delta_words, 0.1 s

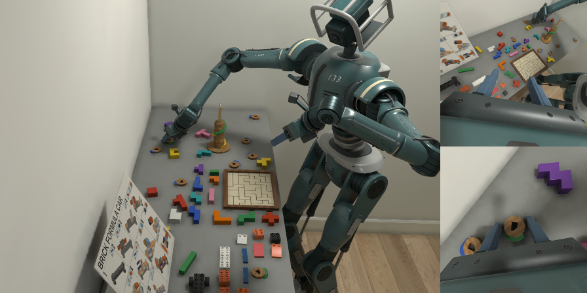R -191 1119 1991, -45 79 42, 69 0 73, 55. L 212 741 1339, -49 71 51, 72 0 70, 62. Base. Camera 1135, 2 50 87, 100 -3 0

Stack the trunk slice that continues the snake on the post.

R close 20 L right 0 B500500500
